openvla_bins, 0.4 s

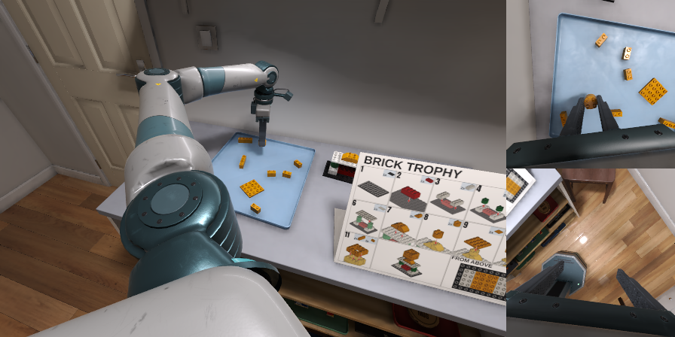R 466 389 79, 0 75 66, 38 61 -70, 128. L 37 -112 900, 0 75 66, -9 66 -75, 30. Base. Head 68 41. Camera 592, 0 -75 -66

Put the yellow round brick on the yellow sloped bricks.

128 128 128 128 128 128 255 198 133 101 129 141 139 0 128 128 128 128 128
